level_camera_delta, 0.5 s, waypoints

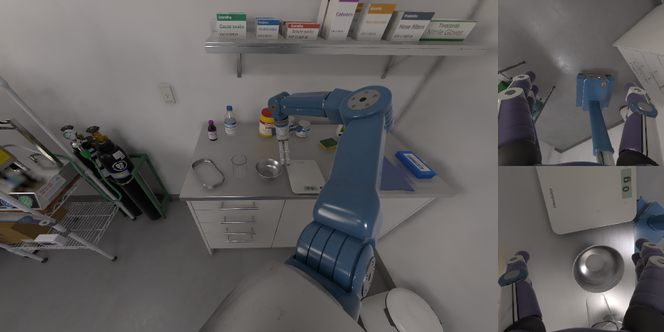R 175 506 604, 22 97 -8, -11 -6 -99, 126, tips 0 -86 139, 12 84 140, -12 84 140. L -575 426 155, 0 100 0, 69 0 72, 126, tips 0 75 145, 12 -74 147, -12 -74 147. Camera 629, 1 70 71, 100 -1 0

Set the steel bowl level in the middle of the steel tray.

R436536467509479489500t500500500i500500499m500500499 L500500500500500500500
